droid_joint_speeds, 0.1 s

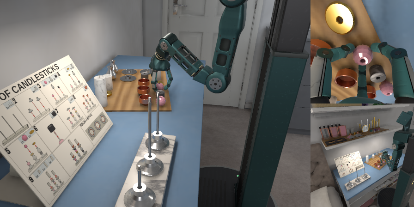R joints 12 -2 130 -20 -92 -154, 374 -103 790, 0 0 -100, -70 71 0, 41, tips 0 -27 153, 25 15 154, -26 15 153. Torso joints 597. Base. Camera 112 1040 1285, 21 -87 -45, -97 -24 1

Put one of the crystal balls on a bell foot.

[0.00, 0.00, 0.01, 0.00, 0.00, 0.00, 0.83, 0.000, 0.056, -0.020, -0.060, -0.040, -0.027, 0.074, -0.042, -0.036, 0.000, 0.000, 0.000, 0.00]
